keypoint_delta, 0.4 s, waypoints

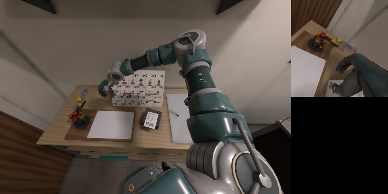R -241 479 410, 0 100 0, -97 0 23, 34, tips 14 22 125, 24 71 125, 7 72 126, -10 41 66, -22 39 59. Base. Head -29 50. Camera 690, 0 77 64, 100 0 0

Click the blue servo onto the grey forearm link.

R500500500503500499494500500t500500500i500500500m500500500r500500499l500500500 B470448501 E500500
